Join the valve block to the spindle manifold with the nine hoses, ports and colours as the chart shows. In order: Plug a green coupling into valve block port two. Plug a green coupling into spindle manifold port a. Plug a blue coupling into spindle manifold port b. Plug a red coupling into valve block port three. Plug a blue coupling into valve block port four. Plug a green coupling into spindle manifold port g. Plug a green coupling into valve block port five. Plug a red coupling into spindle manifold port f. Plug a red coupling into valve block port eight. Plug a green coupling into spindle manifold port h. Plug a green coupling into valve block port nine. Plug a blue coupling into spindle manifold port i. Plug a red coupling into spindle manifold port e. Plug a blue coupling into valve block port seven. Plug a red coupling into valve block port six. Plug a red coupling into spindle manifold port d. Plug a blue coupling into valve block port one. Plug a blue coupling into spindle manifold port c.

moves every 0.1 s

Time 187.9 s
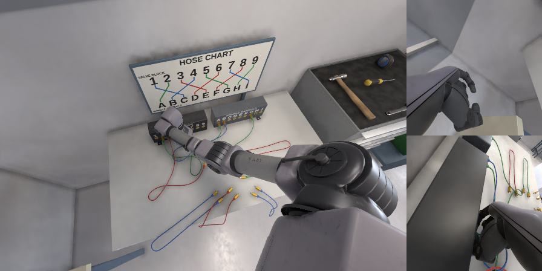C563 R469715358459591499591541494000t513538607i522556609m505545563r488543556l472540551e515637300 L408651198451587512563544437011t516472608i523434609m505457574r489460566l473462559e509647135 E442562

R492492519
hold
Rt507517490
R493493513
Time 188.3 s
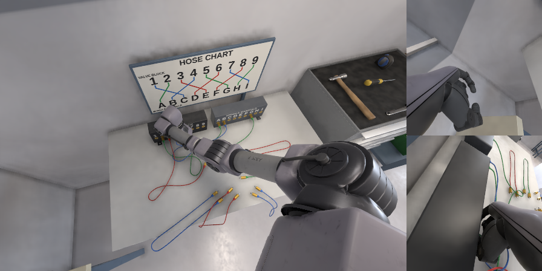C563 R469714359459591500591541494000t508539607i522556609m505545563r488543556l472540551e514636301 L408651198451587512563544437011t516472608i523434609m505457574r489460566l473462559e509647135 E442562

hold
hold
R494495510
R495496507
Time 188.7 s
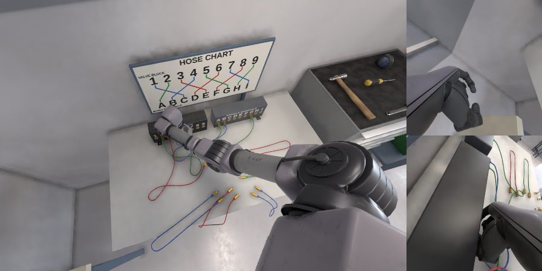C563 R467714358459591500591541494000t508539607i522556609m505545563r488543556l472540551e513636300 L406650197451587512564544437011t516472608i523434609m505457574r489460566l473462559e508647134 E442562

R496498502
R498500496
R499502494
R499503492
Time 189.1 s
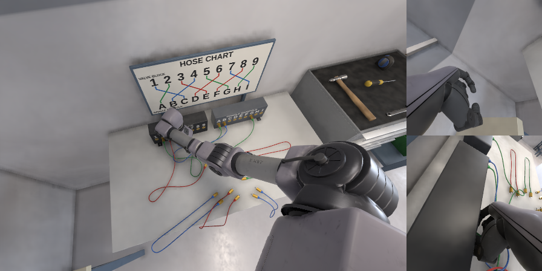C562 R467714359458591501591542495000t510538607i522556610m505545563r488543556l472540551e515638300 L406651199451586512564545437011t516472608i523434609m505457574r489460566l473462559e508647136 E442562

R500503493
hold
Rt506518489
hold
Rt504514492i499485490
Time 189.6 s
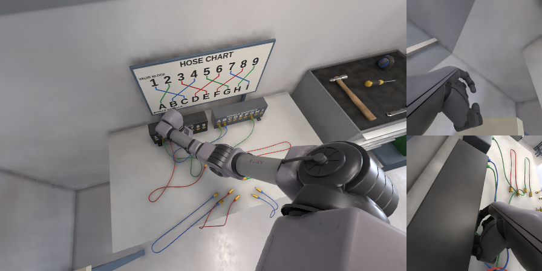C562 R467714359458591501591542495000t512537607i522556609m505545563r488543556l472540551e515639299 L406651200451586512564545437011t516472608i523434609m505457574r489460566l473462559e508647136 E442562

R499502497t502505498i500494497
R499501498t500499500i500500501
Ri500501500
Rt501499500i500501500
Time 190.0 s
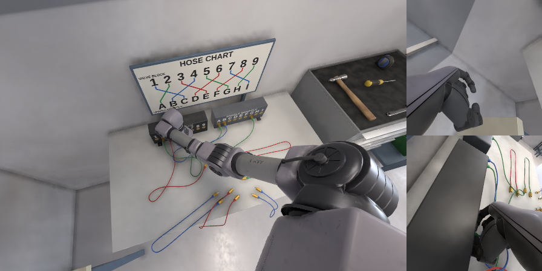C562 R467714359458591501591542495000t511536608i522557610m505545563r488543556l472540551e515638299 L406651199451586512564545437011t516472608i523434609m505457574r489460566l473462559e508647136 E442562

Rt501499500i500501499
R499501499t500497500i500503500
Rt500495500i500504500
hold
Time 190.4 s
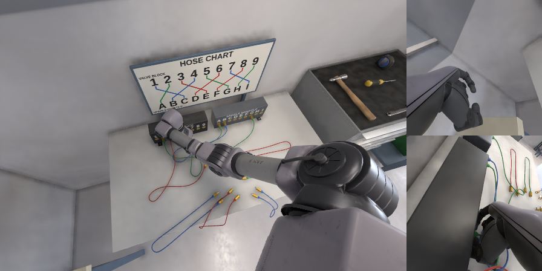C563 R469715357458591501591542495005t512532607i522561610m505545563r488543556l472540551e517639298 L407651198451586512563545437011t516472608i523434609m505457574r489460566l473462559e509647135 E442562

R500499500t500499500
R502497499t502500501m500499504r500498504l500499503
R504492497t503501501m500498507r500497506l500499504
R506486494m500499509r500498507l500499504
